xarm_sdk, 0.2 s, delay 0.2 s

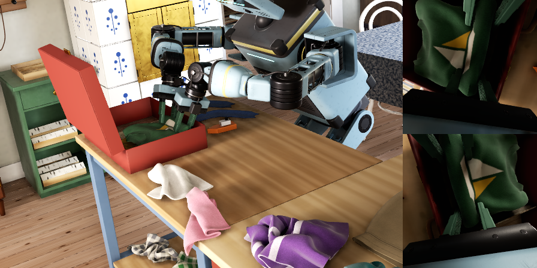R 578 -30 74, 37 24 -90, 93 0 38, 35. L 576 77 73, 36 -23 -90, -93 -1 -37, 35. Base. Camera 1359 1736 791, -42 -82 -38, -86 50 -11
right.set_servo_cartesian([578.4, -29.6, 74.0, 157.1, -12.6, 95.4])
right.set_gripper_position(269)
left.set_servo_cartesian([575.7, 77.5, 73.0, -157.7, -12.5, -94.6])
left.set_gripper_position(271)
base.move(0.0, 0.0, 0.0)

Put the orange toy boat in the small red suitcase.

right.set_servo_cartesian([577.7, -29.8, 88.0, 158.1, -12.4, 95.2])
right.set_gripper_position(293)
left.set_servo_cartesian([574.3, 77.9, 85.9, -158.6, -12.4, -94.5])
left.set_gripper_position(290)
base.move(0.0, 0.1, 0.0)
